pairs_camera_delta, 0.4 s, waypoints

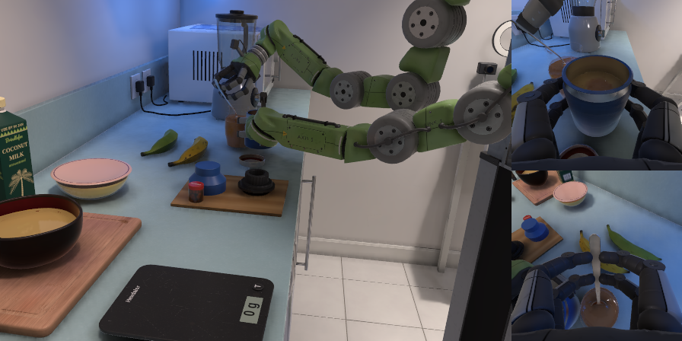R -98 -218 1380, -63 73 -26, -61 -26 75, 7, tips 18 -12 130, 18 11 130, -18 10 131, -18 -10 131. L 12 -121 1381, -6 -8 99, 100 2 7, 76, tips 19 46 146, 18 -46 146, -18 -47 147, -18 48 147. Base. Camera 437, 4 -94 -34

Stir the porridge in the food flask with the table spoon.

R: position x=-30 y=-6 z=-28 rotation rx=+12.3 ry=+5.8 rz=-14.7 grip=-7 thumb thumb_x=+0 thumb_y=+2 thumb_z=-1 index index_x=+0 index_y=-6 index_z=-4 middle middle_x=+0 middle_y=-3 middle_z=-2 ring ring_x=+0 ring_y=+5 ring_z=-4 | L: position x=+0 y=-1 z=-1 grip=-15 thumb thumb_x=+0 thumb_y=-31 thumb_z=-5 index index_x=+0 index_y=+48 index_z=-14 middle middle_x=+0 middle_y=+48 middle_z=-13 ring ring_x=+0 ring_y=-49 ring_z=-13 | base forward=+0 left=+0 turn_left=+0.0
